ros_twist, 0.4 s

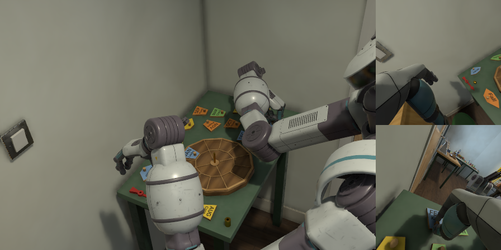R 535 -566 31, 0 0 -100, -98 20 0, 1, tips 21 41 154, 24 72 156, 9 54 93. L 673 189 315, 0 0 -100, -100 0 0, 119, tips 21 14 152, 30 -130 154, 6 -130 154. Base. Camera 45 870 1205, 43 -66 -62, -86 -50 -8

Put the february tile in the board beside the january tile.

right_twist: {linear: {x: 0.002, y: 0.003, z: 0.018}, angular: {x: 0.00, y: 0.01, z: 0.02}}
right_gripper: {position: 0.001}
right_thumb: {thumb_x: 0.003, thumb_y: 0.023, thumb_z: -0.008}
right_index: {index_x: 0.004, index_y: -0.023, index_z: -0.008}
right_middle: {middle_x: 0.000, middle_y: -0.002, middle_z: -0.017}
left_twist: {linear: {x: 0.000, y: 0.000, z: 0.000}, angular: {x: 0.00, y: 0.00, z: 0.00}}
left_gripper: {position: 0.119}
left_thumb: {thumb_x: 0.000, thumb_y: 0.000, thumb_z: 0.000}
left_index: {index_x: 0.000, index_y: 0.000, index_z: 0.000}
left_middle: {middle_x: 0.000, middle_y: 0.000, middle_z: 0.000}
cmd_vel: {linear: {x: 0.000, y: 0.000}, angular: {z: 0.000}}
